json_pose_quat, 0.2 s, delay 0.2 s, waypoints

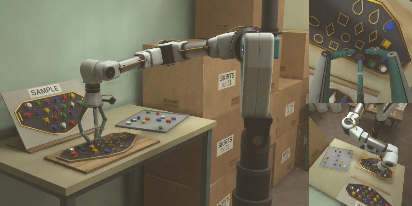R 630 -137 39, 2 1 -100, 52 85 2, 31, tips 0 -23 199, 19 11 199, -18 10 197. Base. Camera 156 1377 569, 14 -96 -23, -99 -15 0
{"arm": {"position": [0.630, -0.137, 0.039], "rotation": [0.008, 0.271, 0.963, 0.006], "gripper": 0.031, "thumb": [0.000, -0.023, 0.199], "index": [0.019, 0.011, 0.199], "middle": [-0.018, 0.010, 0.197]}, "base": [0.000, 0.000, 0.000]}

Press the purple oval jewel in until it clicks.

{"arm": {"position": [0.626, -0.143, 0.039], "rotation": [-0.002, 0.270, 0.963, 0.002], "gripper": 0.035, "thumb": [0.000, -0.022, 0.199], "index": [0.020, 0.012, 0.199], "middle": [-0.022, 0.013, 0.202]}}
